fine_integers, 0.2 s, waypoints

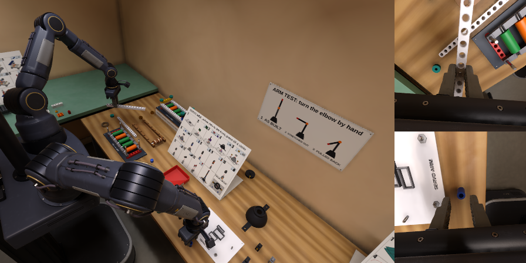R 360 -513 55, 0 0 -100, -100 -3 0, 30. L 460 362 155, 1 0 -100, -69 -73 0, 14. Base. Camera 84 -747 930, 53 54 -65, 76 -64 10
36042,-51276,5531,22582,-21808,-33,3004,45957,36163,15528,-29151,11626,-71,1374,0,0,0

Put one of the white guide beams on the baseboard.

36060,-51256,5534,22587,-21813,-37,3004,43849,33654,15681,-28163,14037,0,44,-3,2,2
